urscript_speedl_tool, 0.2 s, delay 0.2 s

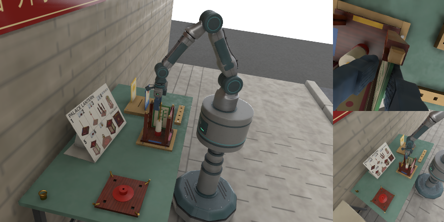R 32 807 1379, 0 100 1, 18 -1 98, 16. Base. Camera 985, 6 51 86, 99 -11 0

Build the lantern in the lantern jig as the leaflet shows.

speedl(in_tool([0.019, 0.046, -0.192, 0.00, 0.00, 0.64]), a=5)
rq_move(198)
set_base([0.000, 0.000, 0.00])
